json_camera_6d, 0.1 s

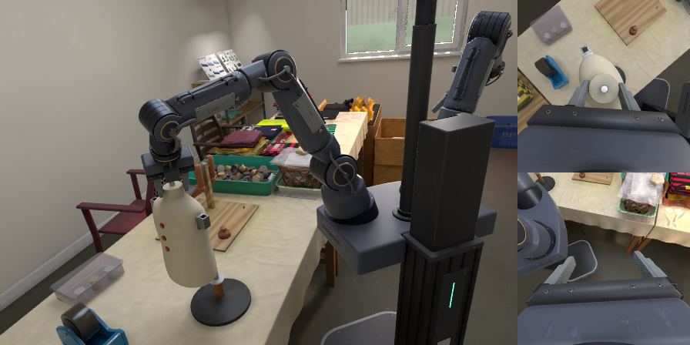R 711 -229 1318, -61 71 36, 5 -42 91, 110. L -217 41 860, -7 66 75, 92 -24 31, 53. Base. Camera 816, -11 -91 -41
{"right": {"position": [0.711, -0.229, 1.318], "rotation": [-0.794, -0.567, -0.220, 0.048, -0.419, 0.907], "gripper": 0.110}, "left": {"position": [-0.217, 0.041, 0.860], "rotation": [-0.382, -0.710, 0.592, 0.921, -0.241, 0.305], "gripper": 0.053}, "base": [0.000, 0.000, 0.000]}

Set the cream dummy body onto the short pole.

{"right": {"position": [0.711, -0.229, 1.318], "rotation": [-0.793, -0.568, -0.221, 0.047, -0.419, 0.907], "gripper": 0.110}, "left": {"position": [-0.190, 0.024, 0.890], "rotation": [-0.383, -0.712, 0.589, 0.921, -0.246, 0.301], "gripper": 0.043}, "base": [0.000, 0.000, 0.000]}
